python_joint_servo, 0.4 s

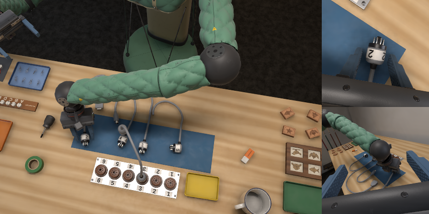R joints 33 43 -8 123 -77 56 -25, 693 -206 1082, 34 94 -7, 94 -34 0, 110. L joints 105 23 -115 98 74 -77 110, 850 41 823, 37 23 -90, 53 -85 0, 48. Torso joints 522. Camera 1019 431 1863, -35 -15 -93, -38 92 0
right.servo_j([0.574, 0.745, -0.138, 2.144, -1.347, 0.984, -0.429])
right.gripper.move(0.110)
left.servo_j([1.825, 0.406, -2.005, 1.717, 1.299, -1.337, 1.921])
left.gripper.move(0.048)
torso.move(0.522)

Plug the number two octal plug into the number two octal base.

left.servo_j([1.822, 0.406, -2.006, 1.718, 1.297, -1.337, 1.923])
left.gripper.move(0.008)
